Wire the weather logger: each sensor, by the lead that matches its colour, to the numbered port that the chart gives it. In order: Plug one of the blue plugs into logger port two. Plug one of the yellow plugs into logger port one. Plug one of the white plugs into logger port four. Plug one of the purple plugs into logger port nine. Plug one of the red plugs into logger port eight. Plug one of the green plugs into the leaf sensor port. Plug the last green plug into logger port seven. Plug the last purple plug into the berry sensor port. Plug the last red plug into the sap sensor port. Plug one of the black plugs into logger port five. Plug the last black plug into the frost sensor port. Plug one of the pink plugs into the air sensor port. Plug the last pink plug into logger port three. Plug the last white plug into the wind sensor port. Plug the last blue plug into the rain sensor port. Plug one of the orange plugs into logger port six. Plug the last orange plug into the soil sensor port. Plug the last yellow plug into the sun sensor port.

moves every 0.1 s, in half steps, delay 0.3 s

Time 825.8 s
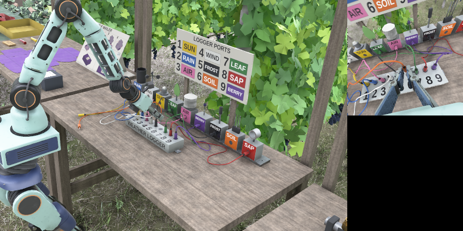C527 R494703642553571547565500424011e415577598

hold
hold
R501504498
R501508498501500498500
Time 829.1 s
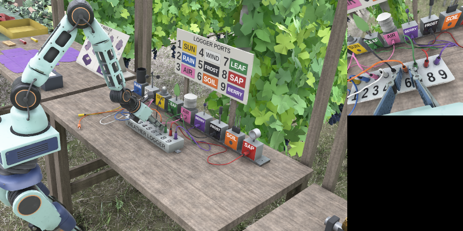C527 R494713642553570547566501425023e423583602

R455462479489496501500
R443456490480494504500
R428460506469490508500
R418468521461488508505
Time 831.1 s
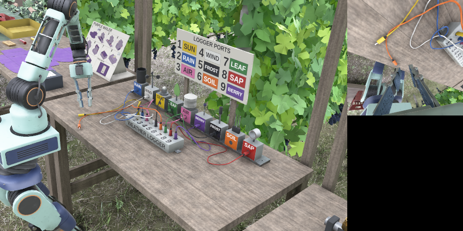C527 R405704671517587454599486509027e399586636

R493514505
R499504502499500502500
hold
hold
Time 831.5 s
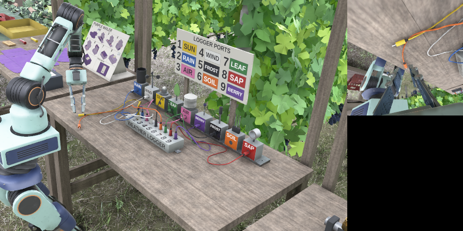C527 R397713674514582444597499523027e402598649

R502504491
R504510480
R508518467
R510526458
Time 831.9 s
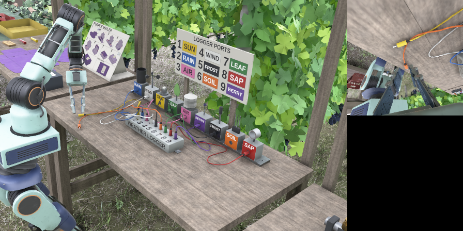C527 R396714674513582444597500523027e402599649

R510530461
R508530470
R503528484
R501524496
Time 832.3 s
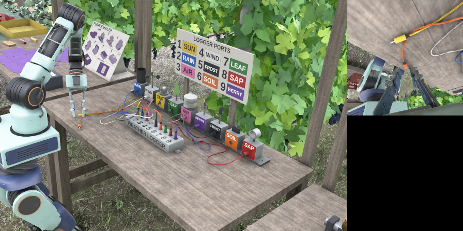C527 R398718668513582444597500523027e403598648

R500518500
R500510500501500498472
hold
hold
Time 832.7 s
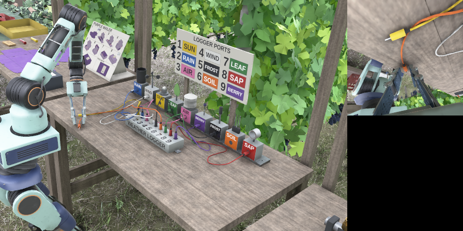C527 R399724663513582444597500523027e404599649

R502502501
hold
hold
R500498500
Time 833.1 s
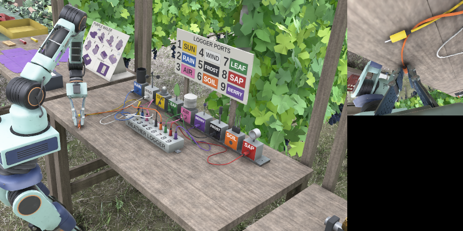C527 R399725663514582444597499523012e404600649

R500492500
R500480500500502500500
R503456500503510500500
R507432498505520497500
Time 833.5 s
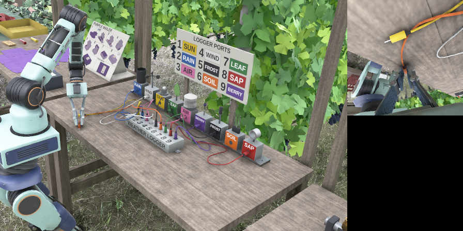C527 R399725664514582444597499523011e404600649

R512408495508532497500
R518390494510542495500
R527380494511550494500
R536374495514556493500
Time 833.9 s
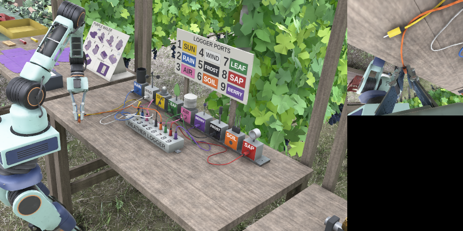C527 R400716664511583446599498516011e403593643

R549376490512558492500
R557380486512560492500
R567386487512560492500
R577392485511560491500
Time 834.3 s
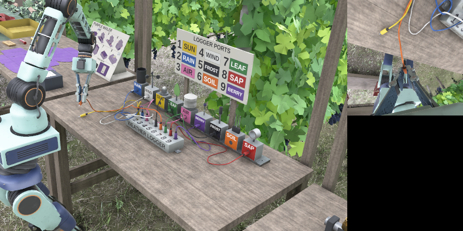C527 R405690662496588454598494479011e399578623

R587398483509560492500
R592406479509560492500
R602412475509560492500
R607420474509560492500
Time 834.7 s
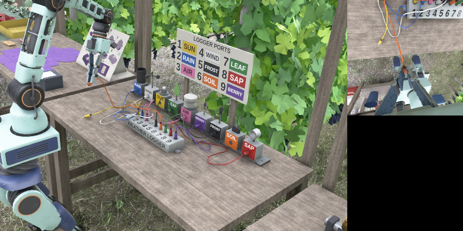C527 R419665659483593468578493438011e393571608

R613428474509562492500
R617438472508560491500
R623448469508560491500
R624458467509560492500
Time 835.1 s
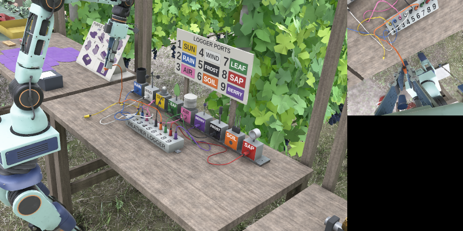C527 R440645655477596485542496410011e395570603

R629468464509562492500
R631478463509560492500
R629490461509560492500
R630500460509560492500
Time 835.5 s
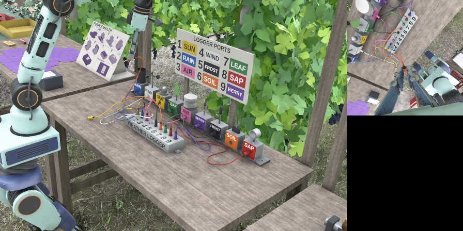C527 R466633648479598502498501400011e406574603

R632514458512560492500
R629528458512560492500
R626540456512562492500
R622552458512562492500
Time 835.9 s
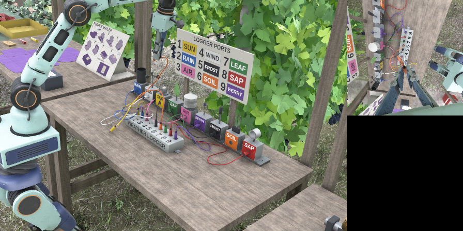C527 R494629640488598517454509411011e422583602

R613564458512560492500
R609576460512560492500
R599588462515560492500
R592598464514560491500e509506481
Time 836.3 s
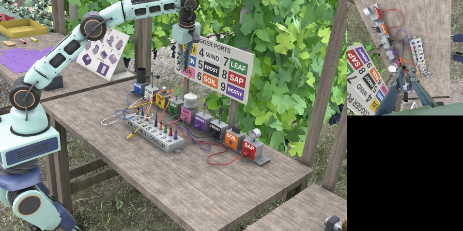C527 R521637631502596528421519442011e436594598

R580608466514560491500
R570618471515560492500
R561622476516560490500
R552626477516560490500
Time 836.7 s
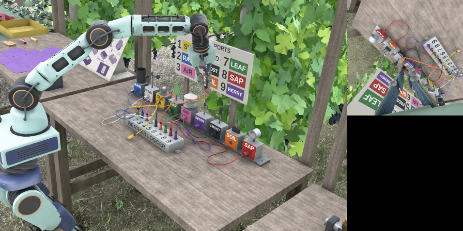C527 R543655623520592533405527484011e442599594

R540628482516558488500
R529632488516556488500
R522626493515550489500
R520614499512542492500
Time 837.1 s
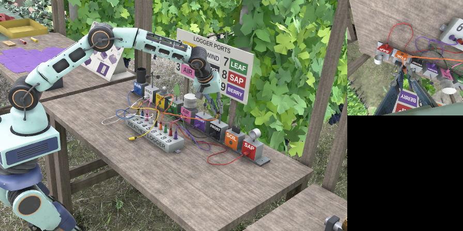C527 R557681617540586531410531530011e443601594

R517590504510530495500
R512568508505520497500
R509540508503510497500
R506522508
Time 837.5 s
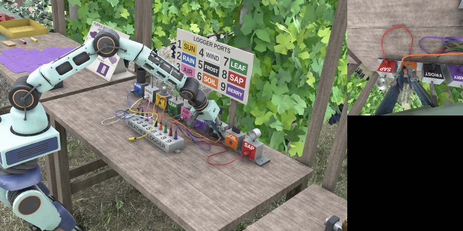C527 R563707615556580523430531565011e447608596

hold
hold
hold
hold
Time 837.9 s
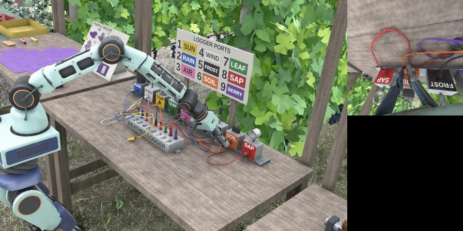C527 R565717617560578520437530572011e451614598

R500502503499504502500
R501502508497506503500
R502502513497504503500
R508500512497504503500
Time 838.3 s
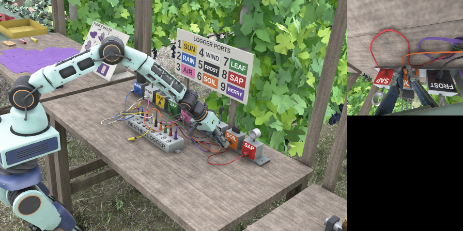C527 R565717617560578519437530572011e451614598

R512500513
R512500516
R514498515501500496500
R518496519
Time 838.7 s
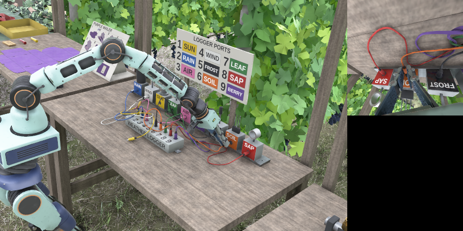C527 R567718620558580516439530574011e451616605

R519494521504498495500
R522492524505498494500
R522492524
R523490525504498493500
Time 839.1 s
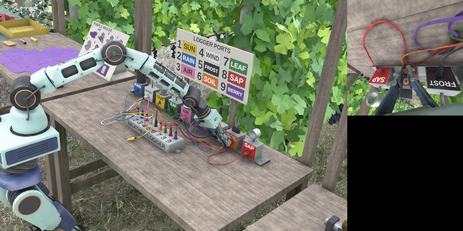C527 R569718622559579516439530574011e451619608

R522492527
R520492523
R514494517504500495500
R508496509503500497500
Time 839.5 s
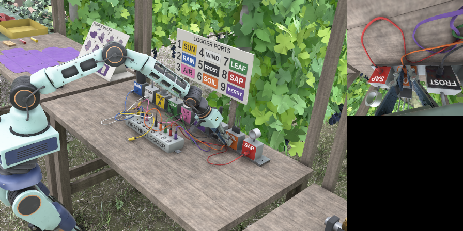C527 R570718623559579517439530573012e452621608

R508496509
R508496509501500498500
hold
hold
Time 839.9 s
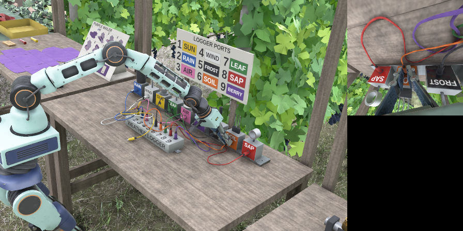C527 R570718623559579517439530573011e452620608

R502498504501500498500
R497500497500500500500
R495500496
R495500496500500500511
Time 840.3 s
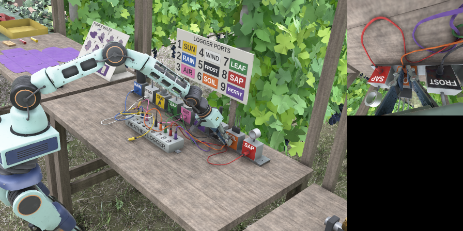C527 R570718623558580516439530573011e452621608

hold
hold
hold
hold
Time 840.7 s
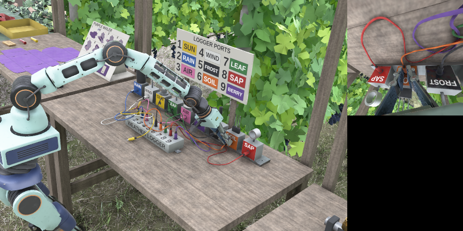C527 R569718623559579516439530573013e452620608

R496494499
R491484498
R483468498503502500500
R476454497506504500500
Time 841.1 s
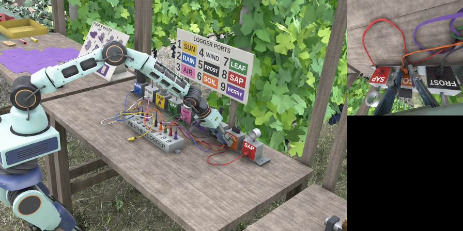C527 R569718622558580516439530573023e451620608

R469440497510506498500
R460432500514508496500
R452430503518514494500
R445438508522518496505
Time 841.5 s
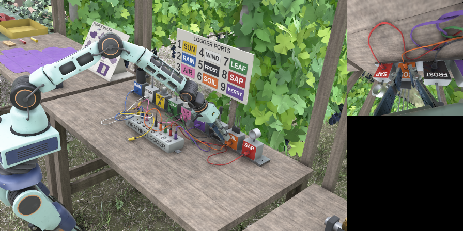C527 R565709622559579517441528576023e448612607

R437452509524520497500
R430466508524522497500
R421482511520524499500
R414494513519526503500
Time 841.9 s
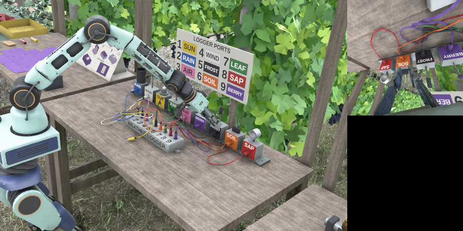C527 R553695623565573521451518585026e438596600

R409500516518526507500
R410502512515526510500
R409504513512526513500
R410504515510526516500
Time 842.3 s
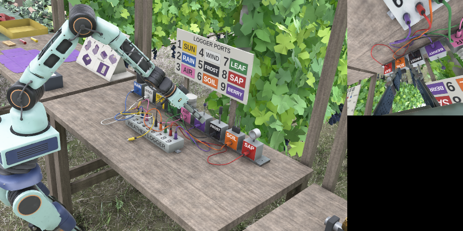C527 R536691625569570519469505595028e428585586

R420504513507522519500e448472542
R430504511504518520500e465482510
R431506509503516521500e478488483
R424506511502514525500e481490476
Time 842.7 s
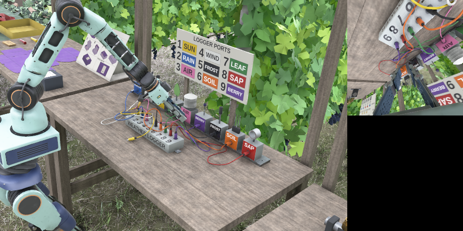C527 R516691628565575512488494599028e417578589

R415502516501512530500
R409502516501510533500
R412506516500506534500
R417516516498504536500
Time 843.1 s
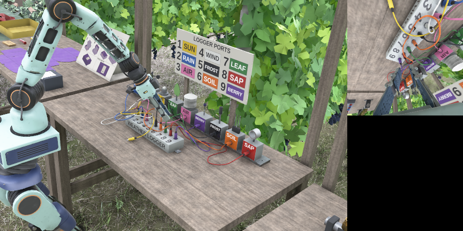C527 R499692629553585506501492600028e410574588

R426528515498502536500
R437542511498500533500
R447552509497498531500
R458556509498496530500
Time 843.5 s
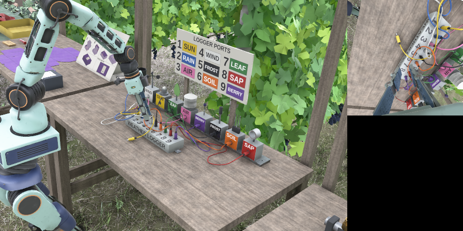C527 R479694632530595503507495600028e407573585

R468552506499496523500
R480534504498498514500
R487520502499500510500
R494510500
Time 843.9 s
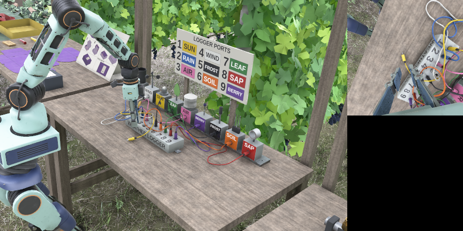C527 R468706634508600501506499600028e417578583

hold
hold
hold
R503508500
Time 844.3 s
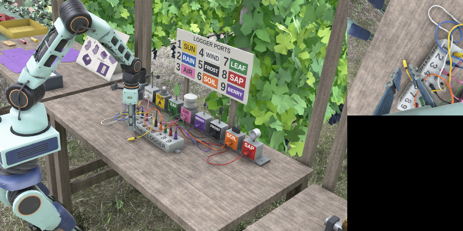C527 R466710634502600500506500600028e423582583

R503518500
R503534500500498497500
R500546500
R500546500
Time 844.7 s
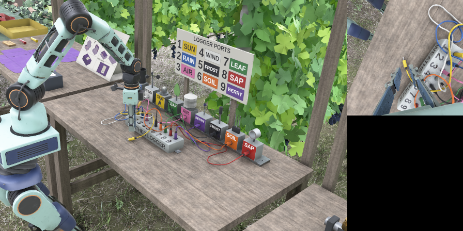C527 R466711634502600500506500600028e423582583

R500544500
R500534500
R500524500
R501514498
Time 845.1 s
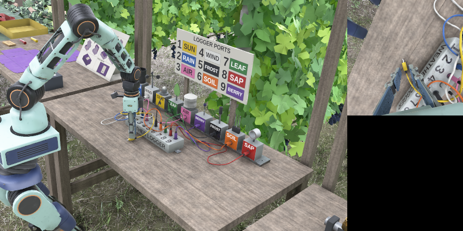C527 R466720634503600500505500600028e428586585

R500506500
R500502500
hold
R500500500500500500472
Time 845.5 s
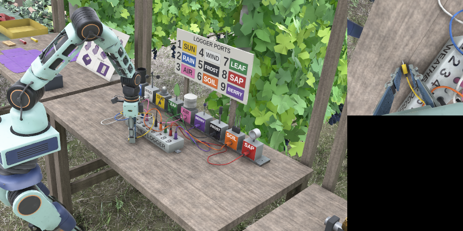C527 R466725634503600500505500600028e431588587

hold
hold
hold
hold
hold
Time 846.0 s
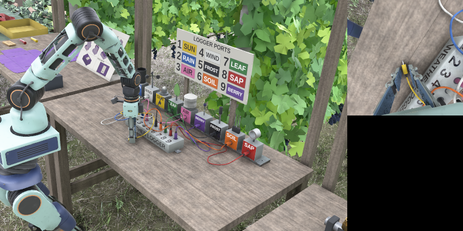C527 R466725634503600500505500600021e432588587

hold
hold
R500492500500498500500
R502480501500496497500
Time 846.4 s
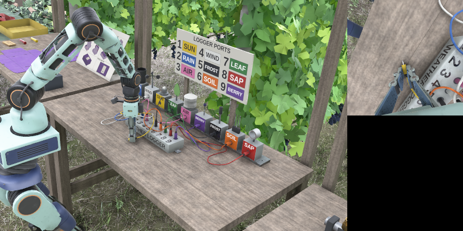C527 R466725634503600500505500600011e432588587

R503462500501488493500
R506444500499478489500
R513422501497464482500
R517408504497450473500
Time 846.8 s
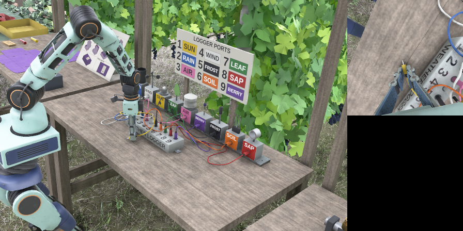C527 R466722634505600500503500600011e430587587

R524402505495438469500
R533398508494432468500
R539400513494428468500
R541402517491428468500e429476481
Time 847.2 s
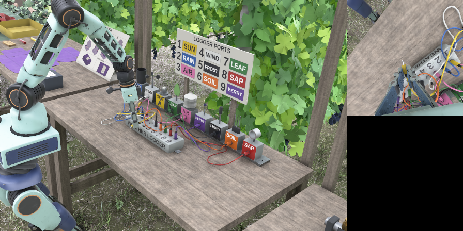C527 R469704635521598503472503596011e416577584

R546408524488428468500
R549410532487426470500
R548420545484428473500
R545430555484428473500
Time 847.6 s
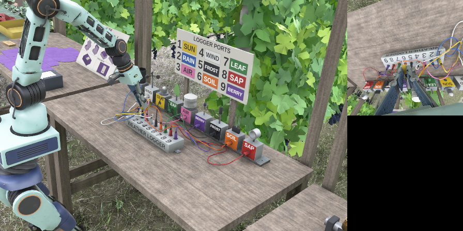C527 R478682638541590513429522567011e398570580

R540446572483428474500
R533464581480428474500
R521488595478428473500
R508508600478426473500
